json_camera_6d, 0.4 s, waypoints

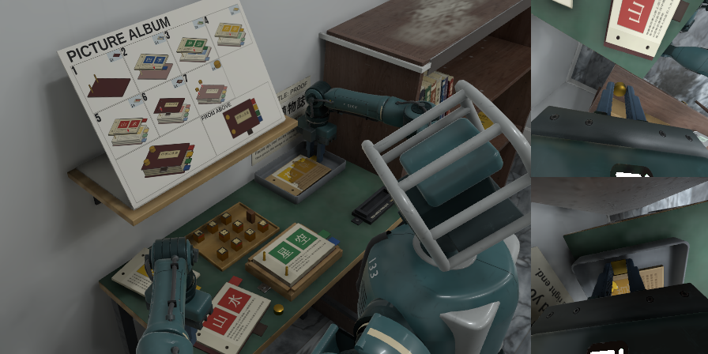R 148 -62 1651, 1 79 61, 75 40 -53, 24. L -152 298 1034, 1 80 60, 91 25 -34, 21. Base. Camera 970, 0 -79 -61
{"right": {"position": [0.148, -0.062, 1.651], "rotation": [0.662, -0.460, 0.592, 0.750, 0.398, -0.529], "gripper": 0.024}, "left": {"position": [-0.152, 0.298, 1.034], "rotation": [0.420, -0.546, 0.725, 0.908, 0.246, -0.340], "gripper": 0.021}, "base": [0.000, 0.000, 0.000]}

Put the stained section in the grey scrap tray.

{"right": {"position": [0.148, -0.063, 1.650], "rotation": [0.672, -0.457, 0.583, 0.741, 0.402, -0.538], "gripper": 0.040}, "left": {"position": [-0.152, 0.298, 1.034], "rotation": [0.420, -0.546, 0.725, 0.908, 0.246, -0.340], "gripper": 0.000}, "base": [0.000, 0.001, 0.001]}
